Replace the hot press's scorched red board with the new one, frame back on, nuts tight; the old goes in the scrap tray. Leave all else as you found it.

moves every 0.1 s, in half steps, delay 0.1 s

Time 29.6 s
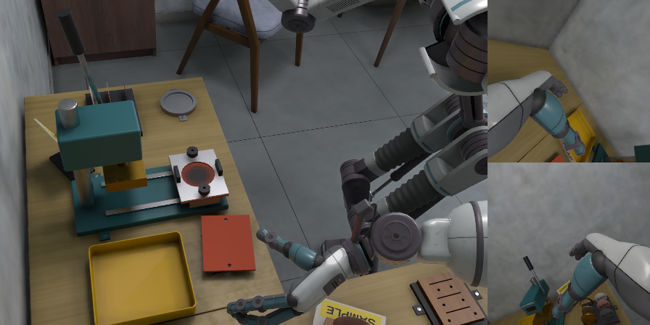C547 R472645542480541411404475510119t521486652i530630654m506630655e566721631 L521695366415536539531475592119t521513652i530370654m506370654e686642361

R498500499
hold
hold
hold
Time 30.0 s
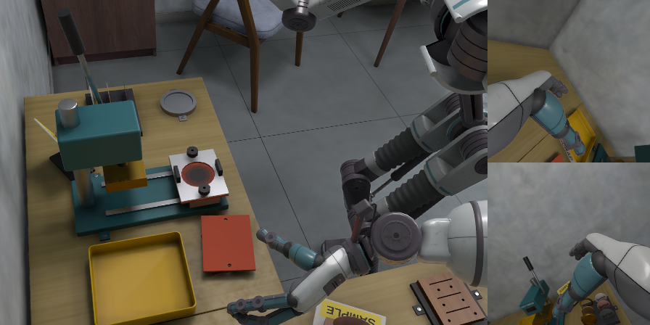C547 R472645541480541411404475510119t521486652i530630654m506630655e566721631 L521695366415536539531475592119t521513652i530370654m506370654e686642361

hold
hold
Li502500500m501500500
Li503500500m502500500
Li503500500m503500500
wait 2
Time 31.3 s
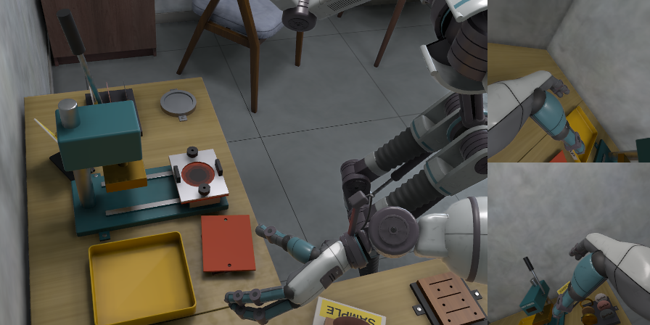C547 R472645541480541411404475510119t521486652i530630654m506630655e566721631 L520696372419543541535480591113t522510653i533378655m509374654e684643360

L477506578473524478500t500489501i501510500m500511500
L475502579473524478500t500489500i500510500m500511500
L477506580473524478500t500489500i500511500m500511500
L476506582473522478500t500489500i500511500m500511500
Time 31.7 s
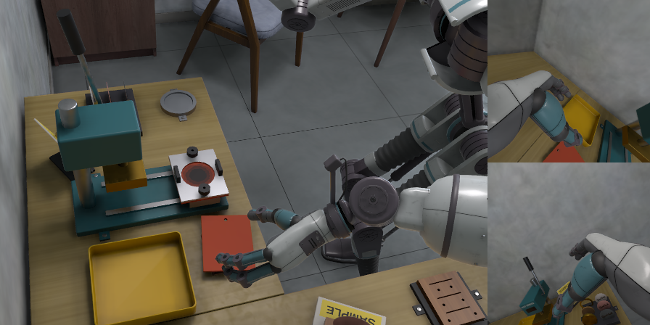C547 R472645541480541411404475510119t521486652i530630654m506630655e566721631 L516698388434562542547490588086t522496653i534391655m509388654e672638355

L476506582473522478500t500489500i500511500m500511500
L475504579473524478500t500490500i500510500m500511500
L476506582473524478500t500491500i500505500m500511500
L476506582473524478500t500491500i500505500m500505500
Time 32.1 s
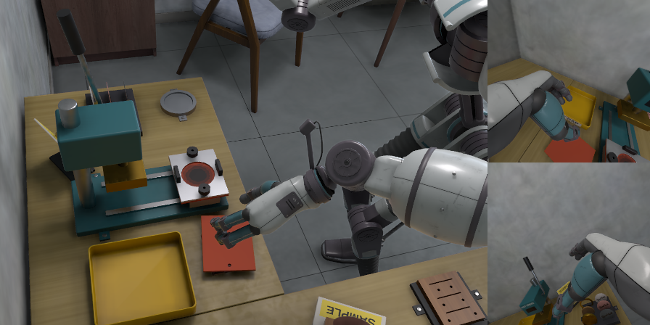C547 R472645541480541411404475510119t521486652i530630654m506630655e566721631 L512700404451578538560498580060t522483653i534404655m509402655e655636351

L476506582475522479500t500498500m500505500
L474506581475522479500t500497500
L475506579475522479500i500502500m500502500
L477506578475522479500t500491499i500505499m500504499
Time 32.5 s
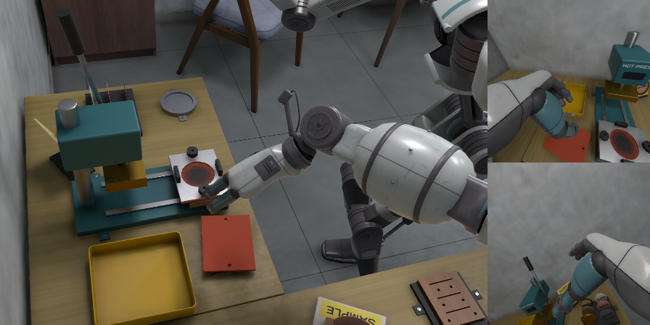C547 R472645541480541411404475510119t521486652i530630654m506630655e566721631 L508701420469590529572502570052t522479654i534407655m509407654e633639350

L482506565479518484500t500498500i500500499m501500500
L486504548484514488500i500499500
L494502525
L497500508497502498500m500499500
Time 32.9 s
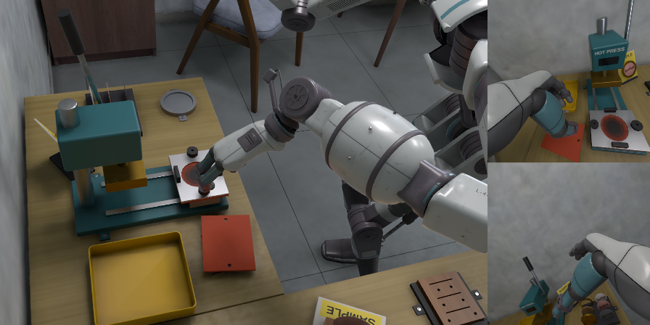C547 R472645542480541411404475510119t521486652i530630654m506630655e566721631 L505703431480596521578503562049t522476653i534407655m510407654e617642351

hold
hold
hold
hold
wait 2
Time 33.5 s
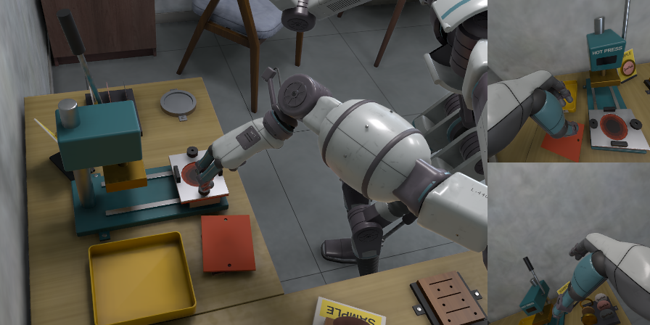C547 R472645541480541411404475510119t521486652i530630654m506630655e566721631 L505703430480596521578503562050t521477653i534407655m509407654e617643351

L494512510496504495500e477494502
L487528520491510492500e453502510
L476544534484514488500
L471558541480516483500
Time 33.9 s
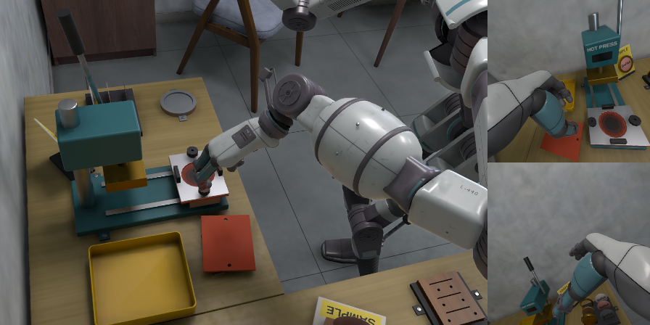C547 R472645541480541411404475510119t521486652i530630654m506630655e566721631 L504708434485598516582503558050t521477653i534407655m509406654e609643353

L468560543479518482500
L471558541479518484500
L478546534483514486500
L486534526487510491500
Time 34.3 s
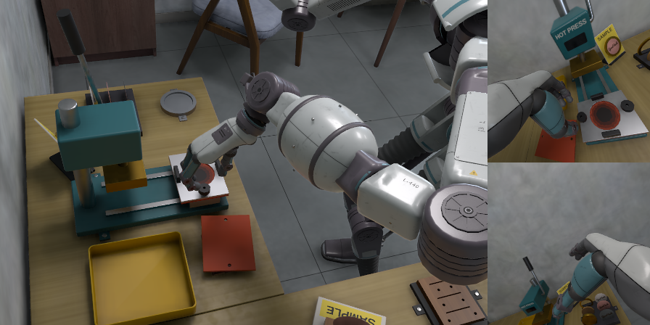C547 R472645541480541411404475510119t521486652i530630654m506630655e566721631 L498719441498600503588500548050t521477653i534407655m509406654e591648359

L491518513493506496500
hold
L501498498500500500500
L501498498
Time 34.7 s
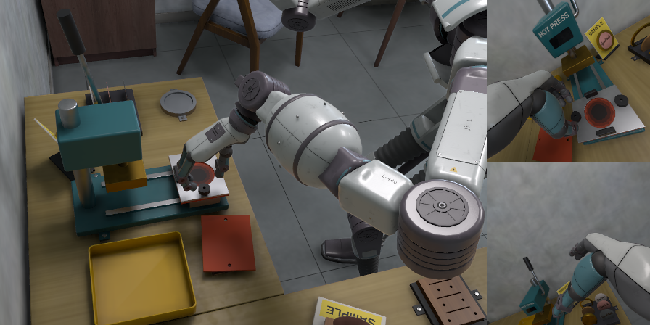C547 R472645541480541411404475510119t521486652i530630654m506630655e566721631 L497722443500600500589500545050t521477653i534407655m509406654e587649360

hold
hold
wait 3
L497520498
L494540498
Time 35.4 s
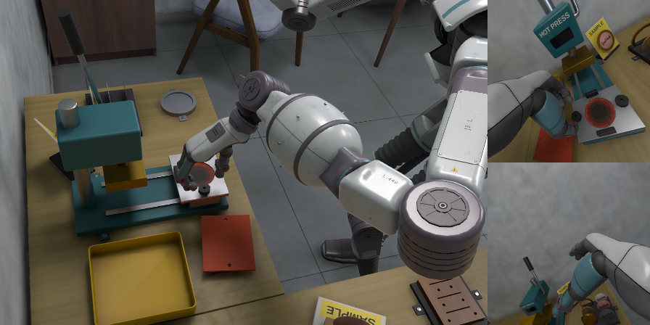C547 R472645541480541411404475510119t521486652i530630654m506630655e566721631 L497722443500600500589500545050t521477653i534407655m509406654e587649360

L492550497e491514506
L492544497e491510506
L490526494e495506504
L490510494e496502502
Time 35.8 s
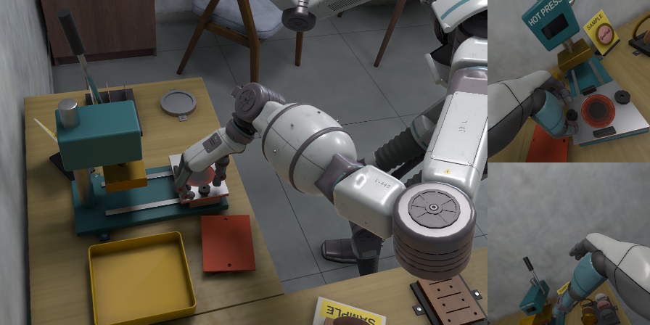C547 R472645541480541411404475510119t521486652i530630654m506630655e566721631 L496731442501600500589499545050t521477653i534407655m509406654e585652361

L488500492
L486500496
L478500505
L470500514
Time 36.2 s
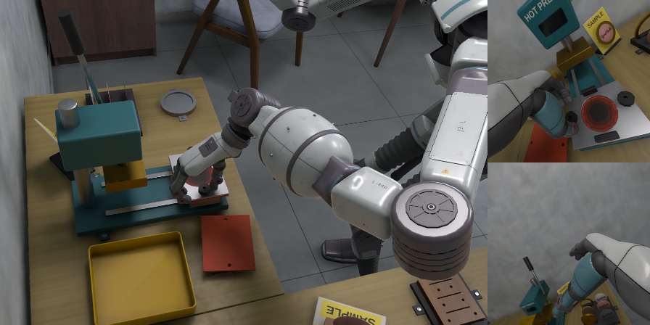C547 R472645541480541411404475510119t521486652i530630654m506630655e566721631 L493731441500600500589500545053t521480654i534407655m509406654e584652362

L463500510t501495499
L462500497499498502500t500492499
L469500478t499491499
L481500467t497490499
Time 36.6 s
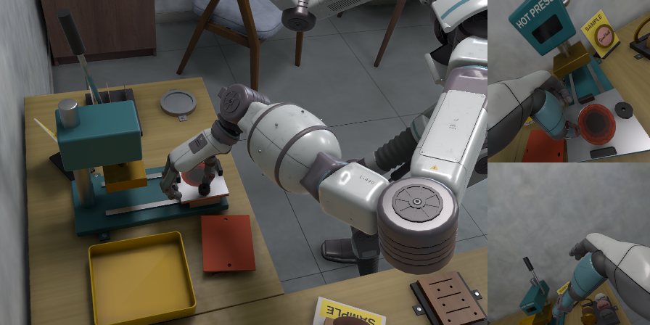C547 R472645542480541411404475510119t521486652i530630654m506630655e566721631 L486731443500600500589500546054t525481653i534407655m509406654e580653364

L499500461t496494499
L513502461t491495499
L528502471t490501500
L537502483t492506501
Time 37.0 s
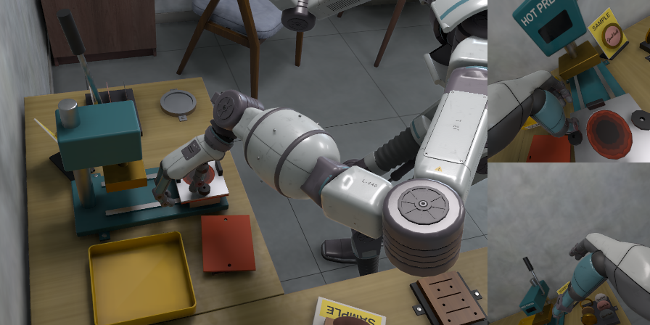C547 R472645541480541411404475510119t521486652i530630654m506630655e566721631 L486731436500600500588500547041t523468652i534407655m509406654e585652361

L537502505t495509501
L532500520t499510501
L517500532t501509501
L502500537t504508501e474500512
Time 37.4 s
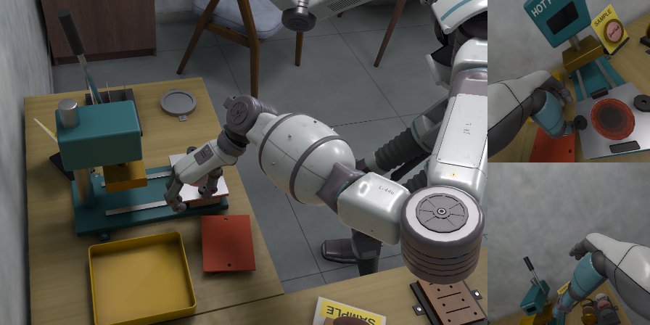C547 R472645541480541411404475510119t521486652i530630654m506630655e566721631 L493731436500600500589500546048t515475652i534407655m509406654e588652360

L486500536t506505501
L473500528t507501501
L465502513t508496500
L463500498t506493500
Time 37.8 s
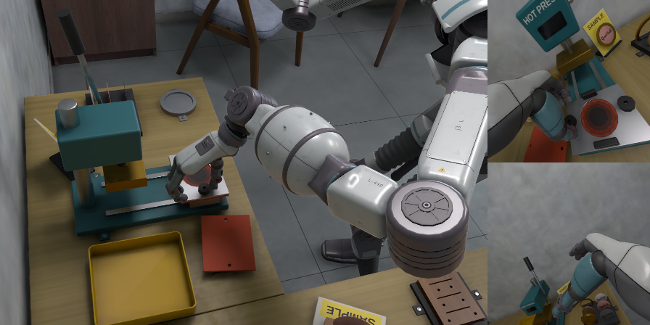C547 R472645542480541411404475510119t521486652i530630654m506630655e566721631 L490731443500600500589500546059t519486654i534407655m509406654e581652364

L470500481t503491500
L480500468t500490500
L497502460t497491499
L511502460t492492499
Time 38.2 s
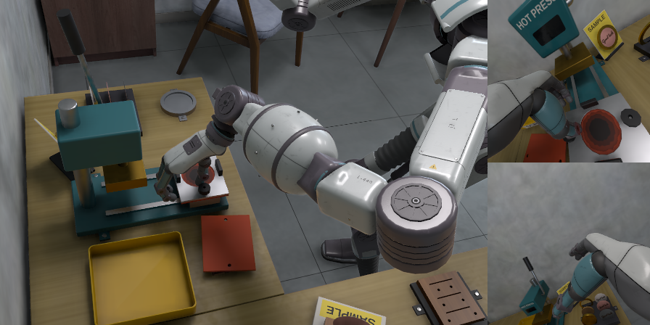C547 R472645542480541411404475510119t521486652i530630654m506630655e566721631 L485731440500600500589500546051t531479654i534407655m509406654e581652363

L528502468
L537502483t489504500
L538502503t491509501
L532502520t495512501
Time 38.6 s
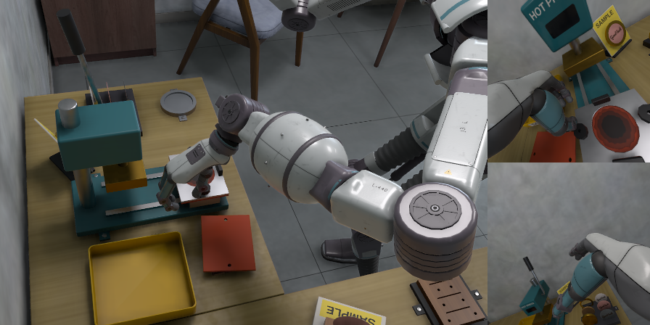C547 R472645541480541411404475510119t521486652i530630654m506630655e566721631 L490731434500600500588500547040t520467652i534407655m509406654e588651360

L519500533t498512501
L504502538t502510501e474500512
L486502536t505507501
L473500528t507502501
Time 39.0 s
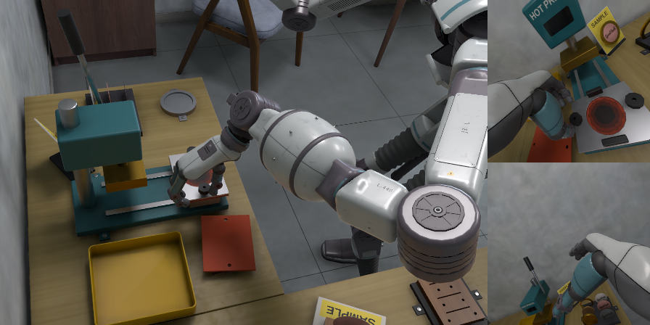C547 R472645541480541411404475510119t521486652i530630654m506630655e566721631 L493731440500600500589500546054t514481653i534407655m509406654e584652362

L465500513t508498501
L463500498t507493501
L470502481t504491500
L480502468t501488500
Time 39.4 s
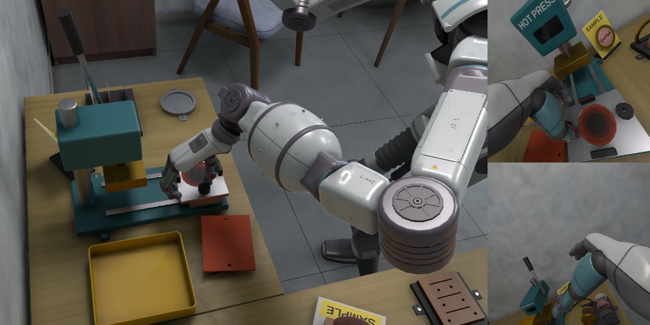C547 R472645542480541411404475510119t521486652i530630654m506630655e566721631 L487730443500600500589500546060t525487654i534407655m509406654e580652364

L497502460t497489499
L511502460t493490499
L528502468t490496499
L538504481t488504500
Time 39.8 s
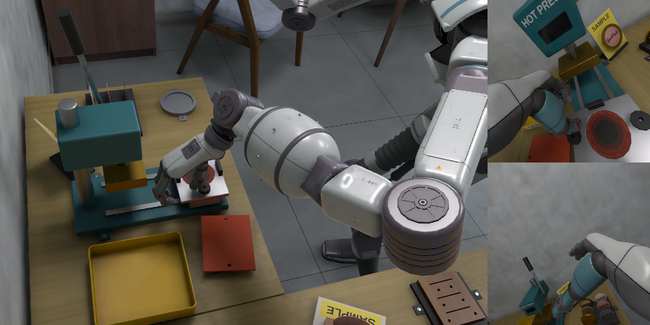C547 R472645542480541411404475510119t521486652i530630654m506630655e566721631 L486730436500600500588500547040t529468652i534407655m509406654e585651361

L539504501t490509501
L535502520t494513501
L519500533t498512501
L503500540t502511501
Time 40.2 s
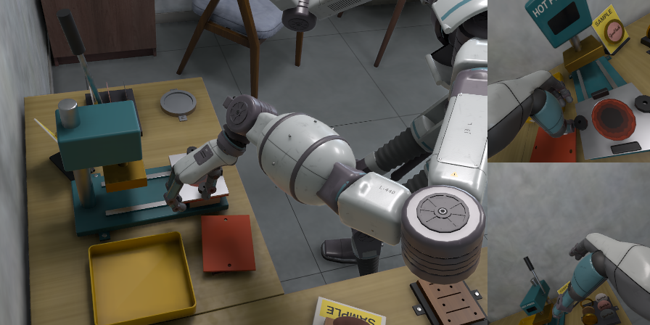C547 R472645541480541411404475510119t521486652i530630654m506630655e566721631 L493731436500600500589500546046t515473652i534407655m509406654e588651360

L486500536t504507501
L473500528t506502501e463502517
L465500511t507498500e470496514
L463500498t507494500
